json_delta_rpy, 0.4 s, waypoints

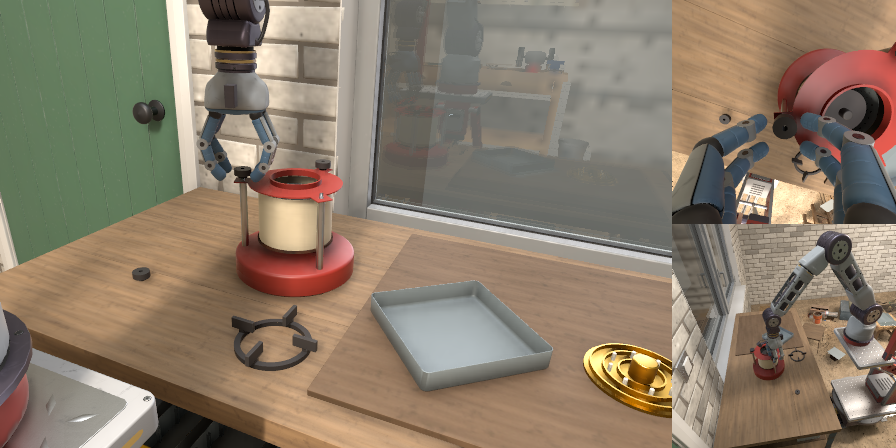R 742 78 184, 0 0 -100, 36 -93 0, 36, tips 18 -26 147, 18 26 146, -18 26 147, -18 -27 147. Camera 119 -330 402, 86 33 -39, 38 -93 4

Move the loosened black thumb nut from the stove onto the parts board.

{"arm": {"position": {"x": -7.7, "y": 5.4, "z": -0.1}, "rotation": {"roll": 0.0, "pitch": 0.0, "yaw": -30.7}, "grip": 0.17, "thumb": {"thumb_x": 0.0, "thumb_y": 9.3, "thumb_z": 0.0}, "index": {"index_x": 0.0, "index_y": -8.0, "index_z": 0.0}, "middle": {"middle_x": 0.0, "middle_y": -8.1, "middle_z": 0.0}, "ring": {"ring_x": 0.0, "ring_y": 9.1, "ring_z": 0.0}}}
